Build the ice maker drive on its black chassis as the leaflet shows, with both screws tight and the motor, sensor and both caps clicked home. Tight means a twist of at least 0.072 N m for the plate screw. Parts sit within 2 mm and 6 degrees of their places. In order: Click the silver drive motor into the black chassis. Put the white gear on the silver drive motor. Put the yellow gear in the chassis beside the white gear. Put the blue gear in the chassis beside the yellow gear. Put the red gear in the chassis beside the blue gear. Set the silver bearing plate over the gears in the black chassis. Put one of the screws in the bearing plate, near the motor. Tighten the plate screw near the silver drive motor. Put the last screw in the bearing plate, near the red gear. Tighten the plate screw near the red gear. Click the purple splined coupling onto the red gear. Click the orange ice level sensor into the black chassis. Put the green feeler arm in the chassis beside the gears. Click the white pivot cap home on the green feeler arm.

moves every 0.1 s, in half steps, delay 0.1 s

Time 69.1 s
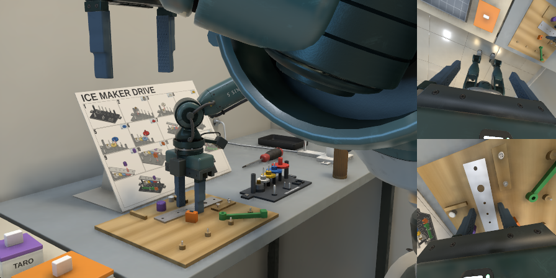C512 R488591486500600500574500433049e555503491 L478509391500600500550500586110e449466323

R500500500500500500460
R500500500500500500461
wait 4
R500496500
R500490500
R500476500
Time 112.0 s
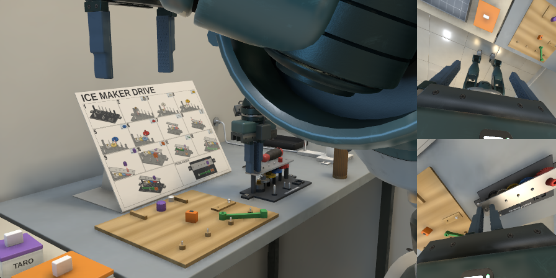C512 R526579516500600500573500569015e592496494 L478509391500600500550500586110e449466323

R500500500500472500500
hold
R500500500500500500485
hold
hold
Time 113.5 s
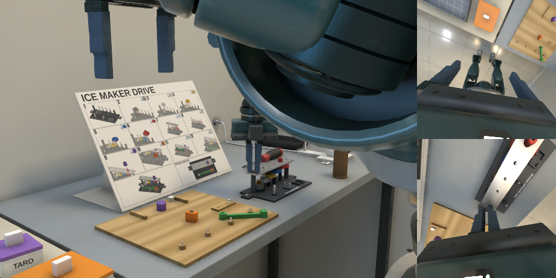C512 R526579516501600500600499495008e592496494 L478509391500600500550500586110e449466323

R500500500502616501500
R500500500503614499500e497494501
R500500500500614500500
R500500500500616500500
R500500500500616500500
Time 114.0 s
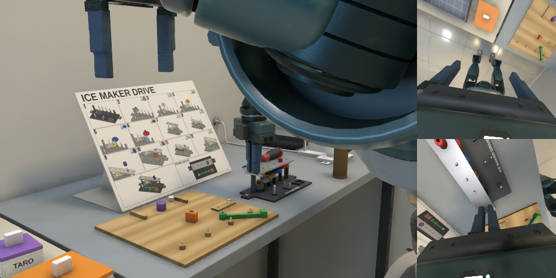C512 R526579516501600500547500412008e592496494 L478509391500600500550500586110e449466323

R500500500500614500500
R500500500500614500500
R500500500500616500500e499494502
R500500500501616498500
R500500500501616498500
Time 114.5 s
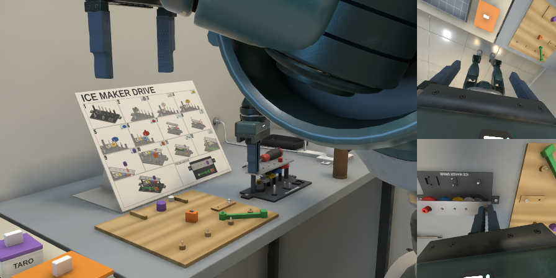C512 R526579516501600500449500414008e592496494 L478509391500600500550500586110e449466323

R500500500501616498500
R500500500502614501500
R500500500502616501500
R500500500500614500500
R500500500500616500500e497496501
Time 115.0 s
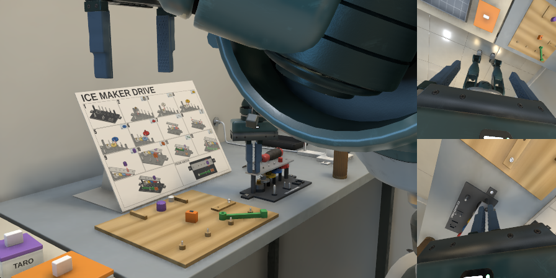C512 R526579516501600500400501500008e592496494 L478509391500600500550500586110e449466323

R500500500500616500500
R500500500501616498500
R500500500501616498500
R500500500500614500500
R500500500500608500500
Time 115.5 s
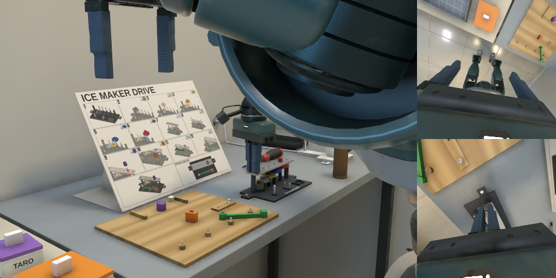C512 R526579516501600500449501586008e592496494 L478509391500600500550500586110e449466323

R500500500500570500500
R500500500500528500500
hold
hold
R500500500500500500510
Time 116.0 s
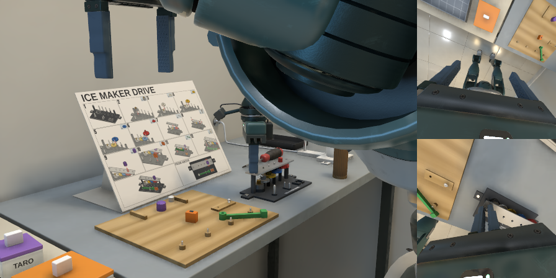C512 R525579516501600500497500600008e592497494 L478509391500600500550500586110e449466323

R500500500500500500507
hold
hold
R500500500500492500500
R500500500500454500500e499490502
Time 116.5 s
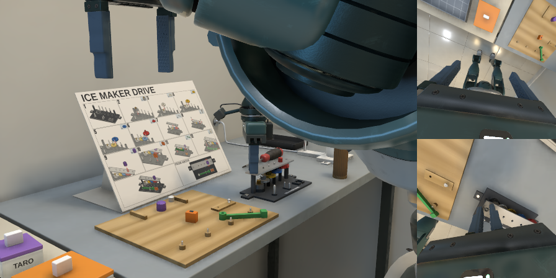C512 R526579516501600500497500600015e592497494 L478509391500600500550500586110e449466323

R500500500500412500500
R500500500500390500500
R502500501500384500500
R502500501498384499500
R500500500498386499500
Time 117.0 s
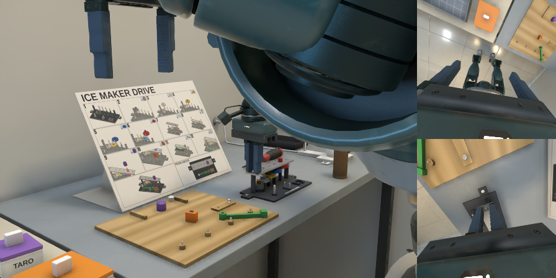C512 R526579516501600500425501566015e592496494 L478509391500600500550500586110e449466323

R498500499500384500500
R500500500500382500500e497496501
R500500500500384500500
R500500500499384502500
R500500500499384502500
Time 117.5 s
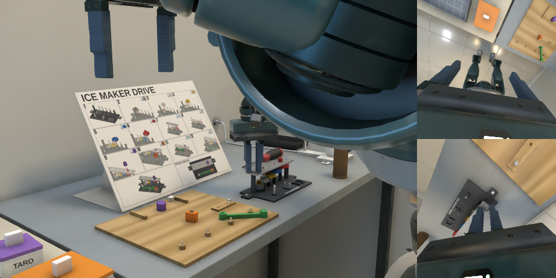C512 R526579516502600500405502469015e591496494 L478509391500600500550500586110e449466323

R500500500500386500500
R500500500500384500500
R500500500500384500500e499492502
R500500500500382500500
R498498499500384500500
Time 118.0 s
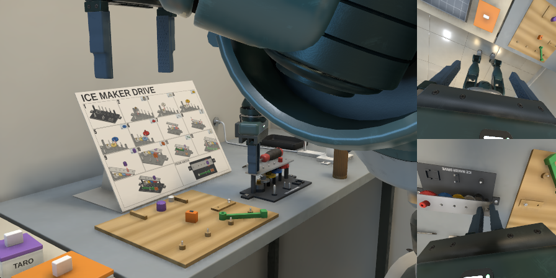C512 R526579516501600501478501403015e592496494 L478509391500600500550500586110e449466323

R500500500498384499500
R502500501498384499500
R500500500500384500500
R500500500500384500500
R500502500500384500500
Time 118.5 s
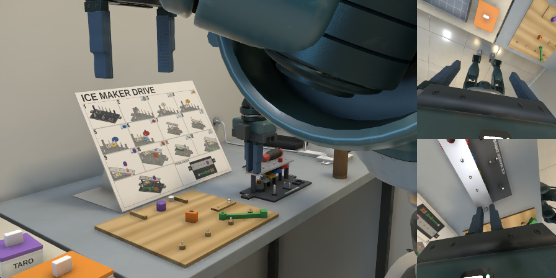C512 R526579516501600501573500431015e592496494 L478509391500600500550500586110e449466323

R499500502500392500500e495496503
R499500502500430500500
R500500500500472500500
hold
R500500500500500500485
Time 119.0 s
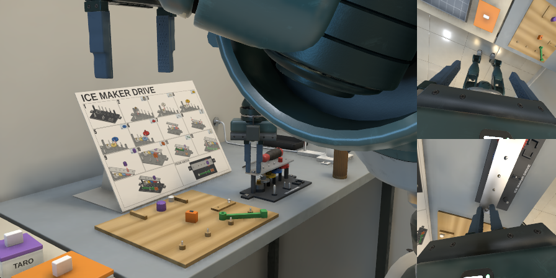C512 R526579516501600501599499487015e592496494 L478509391500600500550500586110e449466323

hold
hold
hold
R500500500498508499500
R500500500500546500500
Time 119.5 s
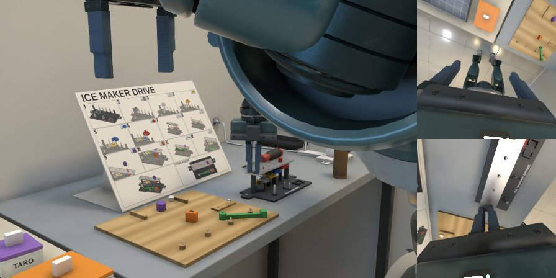C512 R526579516501600501599499486008e592496494 L478509391500600500550500586110e449466323

R500500500500588500500
R500500500500610500500
R500500500500614500500
R500500500500616500500
R500500500502616501500e499492502
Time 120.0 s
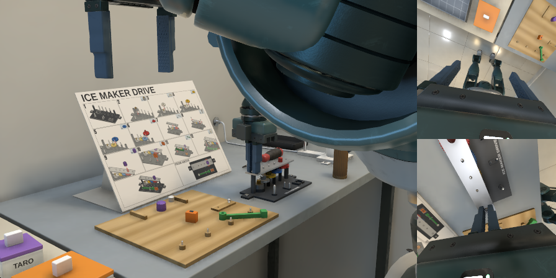C512 R526579516501600500557499418008e592496494 L478509391500600500550500586110e449466323

R500500500502616501500
R500500500500616500500
R500500500500616500500
R500500500500614500500
R500500500501616498500
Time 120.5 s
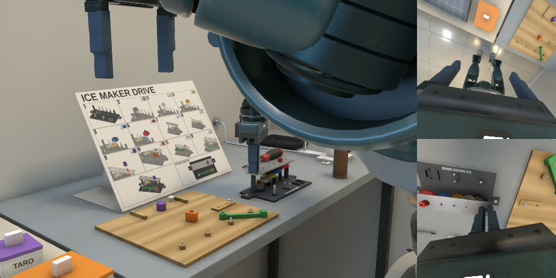C512 R526579516501600500459500409008e592496494 L478509391500600500550500586110e449466323

R499500502501616498500
R499500502501618498500
R499500502502616501500e495496503
R499500502503616499500
R500500500501616498500
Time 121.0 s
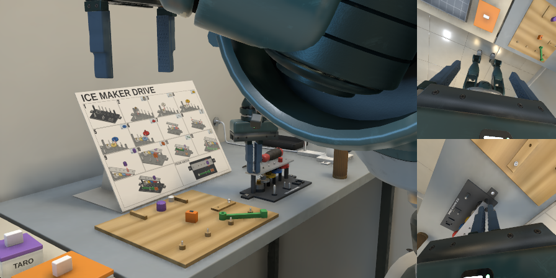C512 R526579516501600500401501489008e592496494 L478509391500600500550500586110e449466323

R500500500500616500500
R500500500500616500500
R500500500500616500500
R500500500500618500500
R500500500500618500500e499494502
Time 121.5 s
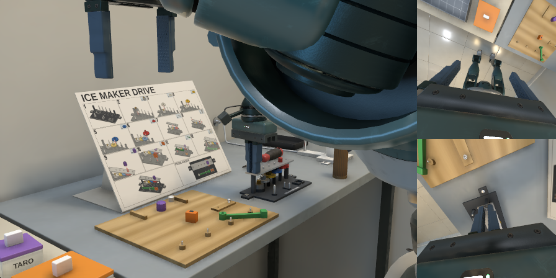C512 R526579516501600500439501579008e592496494 L478509391500600500550500586110e449466323

R500500500500610500500
R498500499500570500500
R500500500500528500500
hold
hold
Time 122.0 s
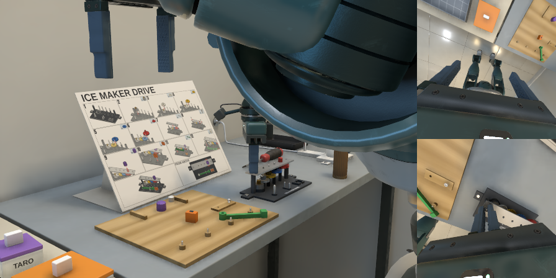C512 R526579516500600499497501600008e592496494 L478509391500600500550500586110e449466323

R500500500500500500510
R500500500500500500507
hold
hold
R500500500500492500500
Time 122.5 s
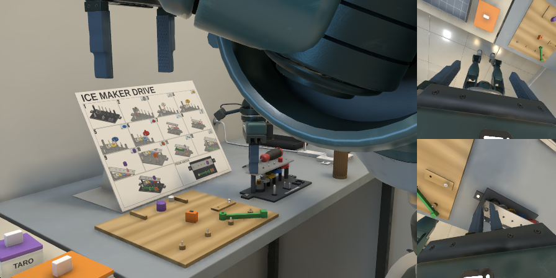C512 R526579516500600499497501600015e592496494 L478509391500600500550500586110e449466323

R500500500500454500500
R500500500500414500500
R500500500500390500500
R500500500500386500500
R500500500500386500500e497496501
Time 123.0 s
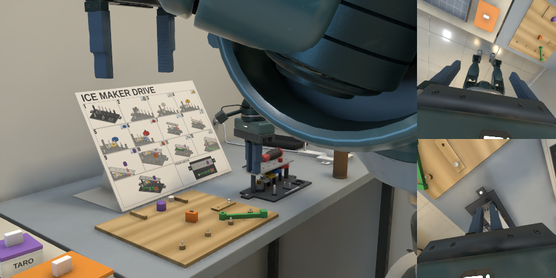C512 R526579516501600499440501580015e592496494 L478509391500600500550500586110e449466323

R500500500500386500500
R500500500500386500500
R500500500500386500500
R500500500500386500500
R500500500500394500500
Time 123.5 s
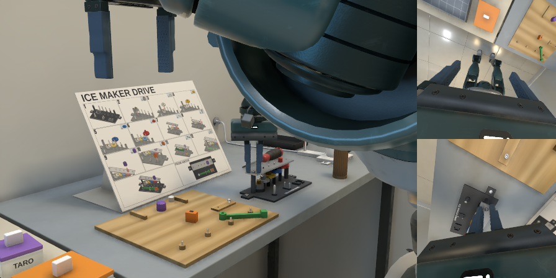C512 R526579516501600500400501491015e592496494 L478509391500600500550500586110e449466323

R500500500500430500500
hold
hold
R500500500498500499485
hold
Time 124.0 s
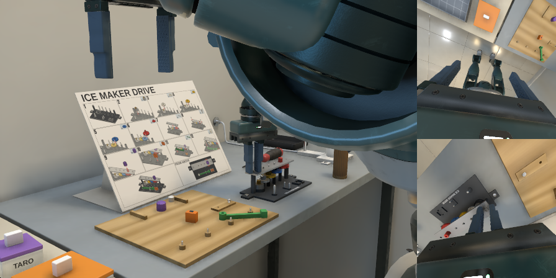C512 R526579516501600500412501452015e592497494 L478509391500600500550500586110e449466323

hold
hold
R500500500500508500500
R500500500502546501500e499490502
R500500500502588501500
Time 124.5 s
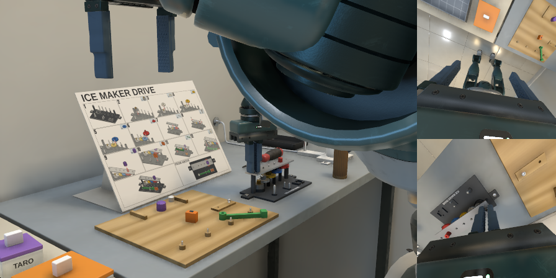C512 R526579516502600500410501456007e592497494 L478509391500600500550500586110e449466323

R500500500500610500500
R500502500500608500500
R500502500500572500500
hold
hold
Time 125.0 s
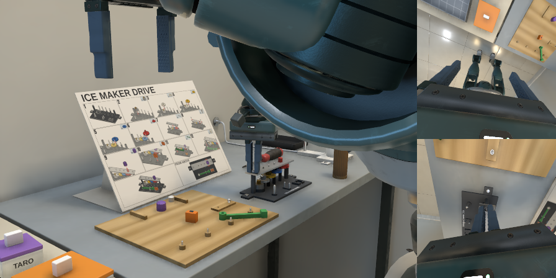C512 R526579516501600500405501531007e592496494 L478509391500600500550500586110e449466323

hold
R500502500500546500500
R500502500500584500500
R500502500500570500500
hold
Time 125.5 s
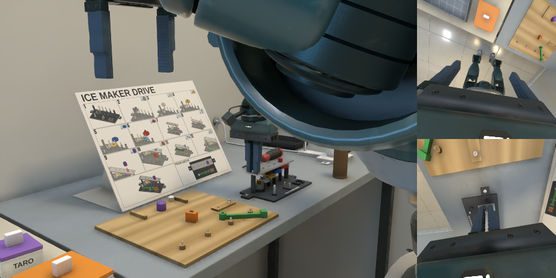C512 R525579516501600500422501563008e592496494 L478509391500600500550500586110e449466323

R502502501
hold
R502502501500508500500
R502502501500546500500
R502502501501580498500
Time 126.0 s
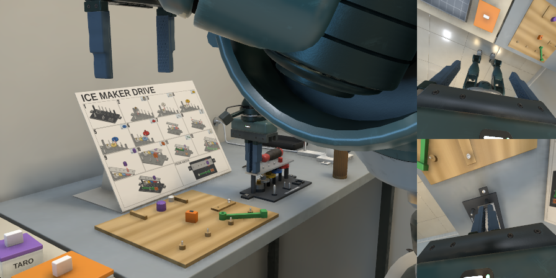C512 R525579516500600500429500570007e592496494 L478509391500600500550500586110e449466323

R500502500499566497500
hold
R500502500500506500500
hold
hold
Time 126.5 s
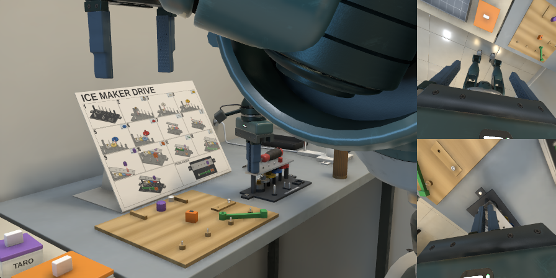C512 R526579516501600500458501591007e592497494 L478509391500600500550500586110e449466323

R500502500500544500500e497496501
R500502500500582500500
R500502500500568500500
R500502500500528500500
hold
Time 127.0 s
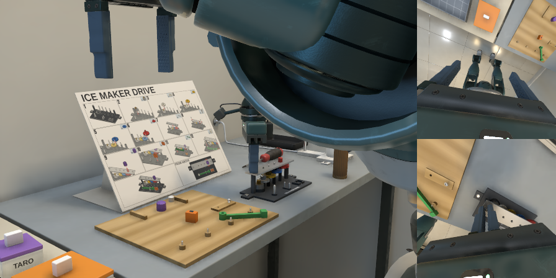C512 R525579516501600500497500600007e592496494 L478509391500600500550500586110e449466323

hold
R500502500500500500510
R500502500500500500509
hold
hold
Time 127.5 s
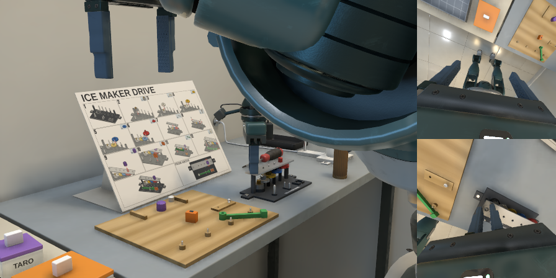C512 R526579516501600500498500600016e592496494 L478509391500600500550500586110e449466323

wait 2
R500494500
R500488500500498500500
R499478497500492500500
R497472497500484500506
R494472492500470500500
R492478487498454499500
